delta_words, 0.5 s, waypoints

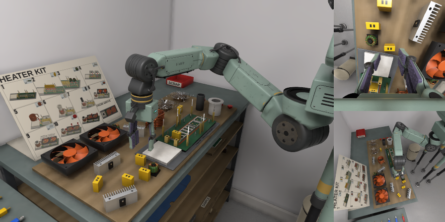R -61 425 660, 1 100 1, -93 0 36, 46. Base. Camera 514, 2 42 91, 100 -4 0

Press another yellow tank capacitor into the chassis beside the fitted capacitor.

R left 2 down 11 near 2 tipaway 0 B500500500
